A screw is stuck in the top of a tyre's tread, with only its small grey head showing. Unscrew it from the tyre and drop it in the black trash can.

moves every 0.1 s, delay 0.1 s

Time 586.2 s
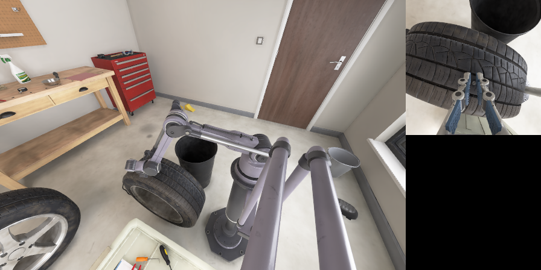C539 R424677377514586548599490488011

R500499500500500500503
R499498500500501500500
R500498500499506500500
R501498500499513500500
R501499501498521501500
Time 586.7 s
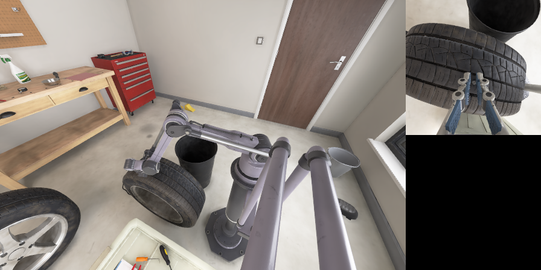C539 R425676377518587547598490481011

R501500502497528501500
R502500502497533501500
R503500501497535502500
R503501501497535502500
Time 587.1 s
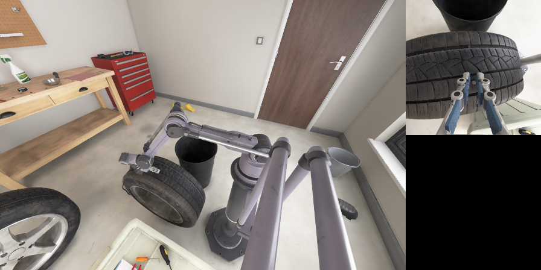C539 R425675377534589532580490441014

R502501500497536501500
R502500500496536501500
R502500500496536502500
R502501500497536502500
